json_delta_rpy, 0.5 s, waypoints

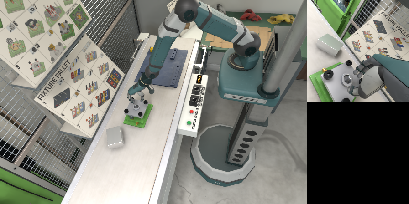R 585 212 137, -1 3 -100, 95 30 0, 33, tips 15 23 125, 24 70 126, 6 70 125. Base. Camera 159 843 1077, 28 -54 -79, -94 -31 -12

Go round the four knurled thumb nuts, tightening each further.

{"arm": {"position": {"x": 32.8, "y": 34.8, "z": 0.5}, "rotation": {"roll": -10.3, "pitch": -3.3, "yaw": 17.1}, "thumb": {"thumb_x": 0.2, "thumb_y": -0.1, "thumb_z": 0.0}, "index": {"index_x": -0.1, "index_y": -0.2, "index_z": 0.0}, "middle": {"middle_x": 0.0, "middle_y": -0.1, "middle_z": 0.0}}, "base": {"forward": 0.1, "left": 0.0, "turn_left": 0.0}}
